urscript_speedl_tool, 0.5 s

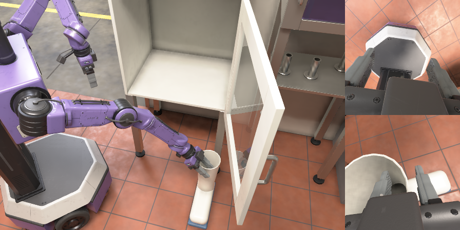R 144 1172 759, 67 68 -29, -40 0 -92, 44. L -364 774 968, 1 100 0, 46 0 -89, 94. Camera 1449, -1 72 69, 100 2 0

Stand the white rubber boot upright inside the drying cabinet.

speedl(in_tool([0.001, -0.001, 0.002, 0.02, -0.01, 0.01]), a=5) # right
rq_move(255) # right
speedl(in_tool([0.000, 0.000, 0.000, 0.00, 0.00, 0.00]), a=5) # left
rq_move(0) # left
